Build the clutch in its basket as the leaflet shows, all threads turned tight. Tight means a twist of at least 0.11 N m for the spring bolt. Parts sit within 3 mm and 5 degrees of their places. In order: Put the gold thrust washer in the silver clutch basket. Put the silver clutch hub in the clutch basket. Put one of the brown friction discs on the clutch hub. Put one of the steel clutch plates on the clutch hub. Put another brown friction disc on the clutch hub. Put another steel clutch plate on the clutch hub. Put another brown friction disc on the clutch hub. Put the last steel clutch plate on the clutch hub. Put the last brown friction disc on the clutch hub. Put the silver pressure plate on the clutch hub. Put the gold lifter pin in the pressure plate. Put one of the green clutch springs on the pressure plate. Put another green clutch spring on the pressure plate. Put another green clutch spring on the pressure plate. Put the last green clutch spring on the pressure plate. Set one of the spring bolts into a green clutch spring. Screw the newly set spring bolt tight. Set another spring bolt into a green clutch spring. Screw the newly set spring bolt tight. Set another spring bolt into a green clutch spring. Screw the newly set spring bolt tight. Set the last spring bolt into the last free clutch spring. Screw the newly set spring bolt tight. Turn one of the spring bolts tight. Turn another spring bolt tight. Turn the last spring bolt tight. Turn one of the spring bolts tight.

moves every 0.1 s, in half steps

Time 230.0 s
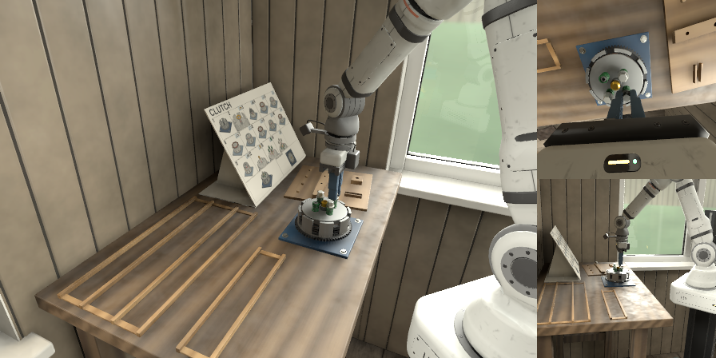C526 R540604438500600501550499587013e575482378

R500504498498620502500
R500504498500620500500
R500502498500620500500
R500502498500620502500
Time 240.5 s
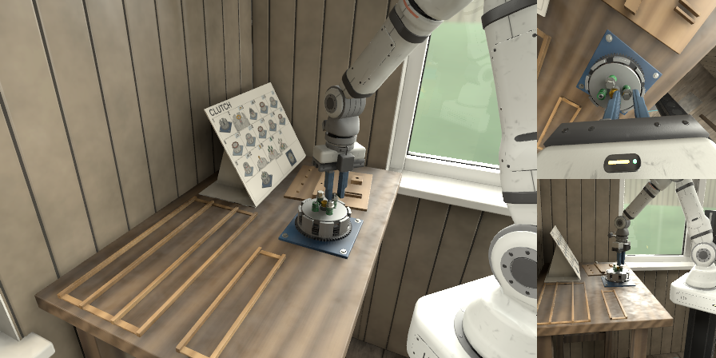C526 R540605438500600500593500537022e575482378

R500498500500380500500
R500500500500380500500
R500500500500382498500
R500500500500382498500
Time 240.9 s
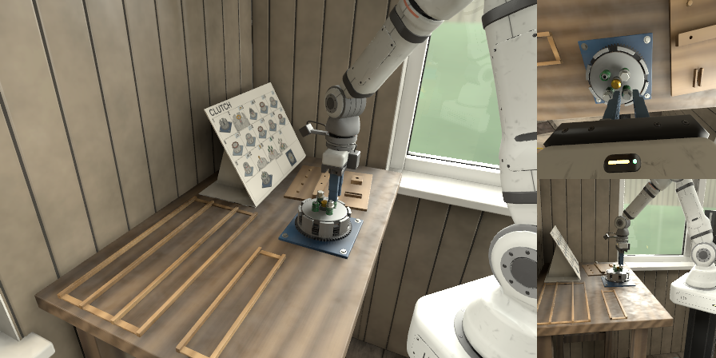C526 R540605438500600500535500594022e575482378

R500498500500382500500
R500500500500382500500
R500500500500380500500
R500500500500380500500
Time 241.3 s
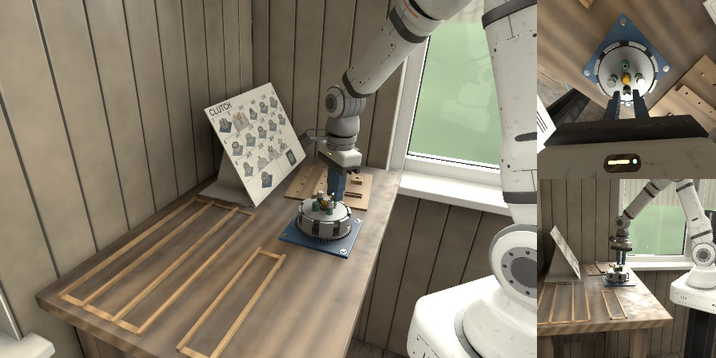C526 R540605438500600500463500593022e575482378

R500500500500384500500
R500500500500404500500
R500500500500428500500
R500500500500460500500
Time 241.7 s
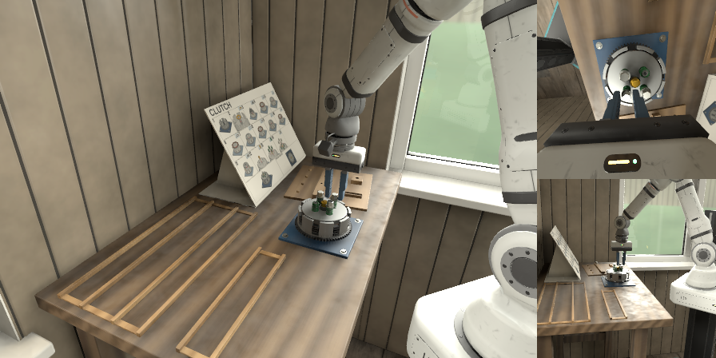C526 R540605438500600499408500539022e575482378

hold
hold
R500498500502500500479
hold
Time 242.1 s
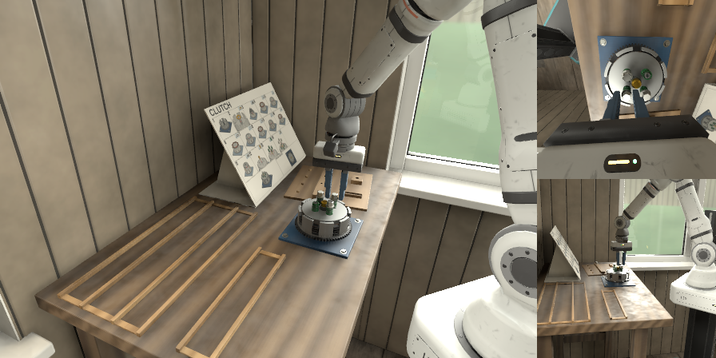C526 R540605438500600500406500533022e575482378

R500500500500500500500
hold
hold
hold
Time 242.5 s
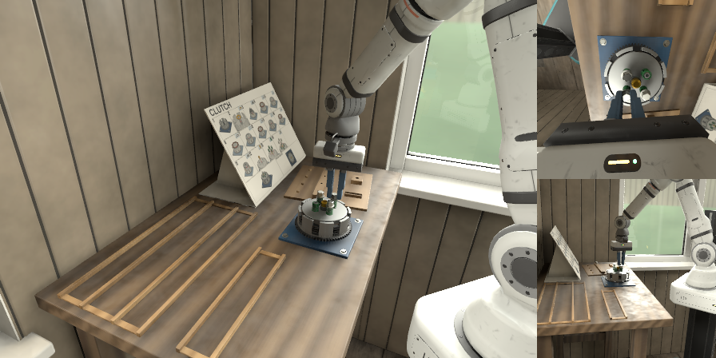C526 R540604438500600500406500533013e575482378

R500500500500546500500
R500500500500592500500
R500500500500618500500
R500500500500618500500
